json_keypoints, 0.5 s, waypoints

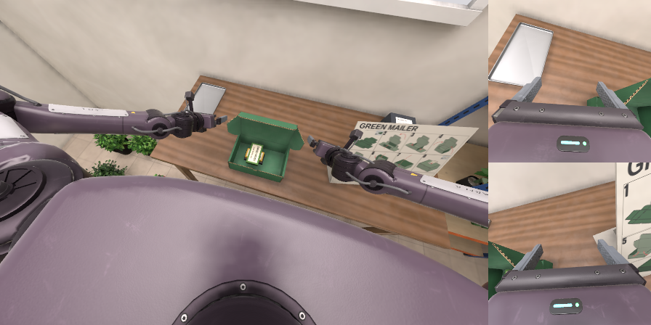R 525 -193 998, 77 8 -64, -3 -99 -16, 110. L 528 284 997, 76 -9 -64, 1 -99 15, 110. Base. Camera 112 18 1559, 40 12 -91, 28 -96 0
{"right": {"points": [433.1, -202.6, 1074.8, 526.6, -128.7, 1008.5, 523.3, -256.8, 988.0]}, "left": {"points": [436.3, 295.0, 1073.7, 528.7, 220.0, 1007.1, 527.2, 348.4, 987.1]}, "base": [0.0, 0.0, 0.000]}

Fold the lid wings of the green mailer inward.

{"right": {"points": [452.9, -166.9, 1058.4, 546.3, -92.9, 992.0, 543.0, -221.0, 971.5]}, "left": {"points": [455.5, 257.7, 1057.9, 547.8, 182.6, 991.2, 546.3, 311.1, 971.2]}}
